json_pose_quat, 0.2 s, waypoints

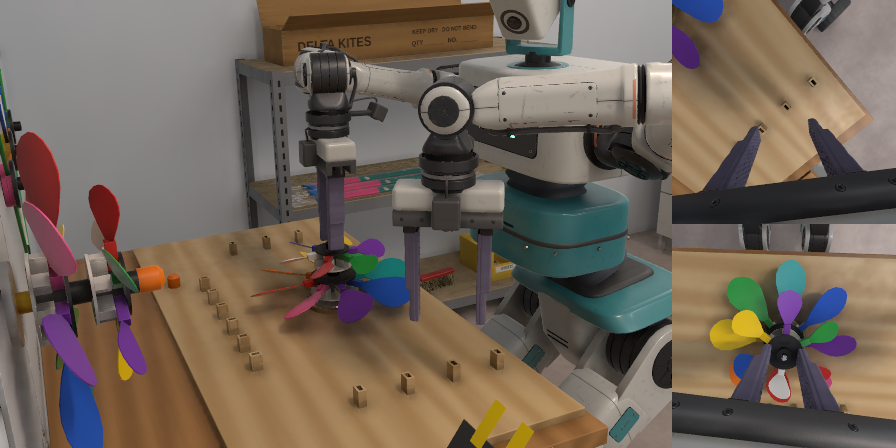R 456 -5 125, 2 1 -100, 13 99 1, 38. L 430 300 119, 0 0 -100, -81 58 0, 70. Base. Camera 884 1029 533, -37 -87 -33, -91 40 -4
{"right": {"position": [0.456, -0.005, 0.125], "rotation": [0.011, 0.065, 0.998, 0.004], "gripper": 0.038}, "left": {"position": [0.430, 0.300, 0.119], "rotation": [0.000, 0.457, -0.889, 0.000], "gripper": 0.070}, "base": [0.000, 0.000, 0.000]}

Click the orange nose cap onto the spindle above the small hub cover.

{"right": {"position": [0.464, -0.013, 0.147], "rotation": [0.010, 0.065, 0.998, 0.004]}, "left": {"position": [0.430, 0.300, 0.120]}}
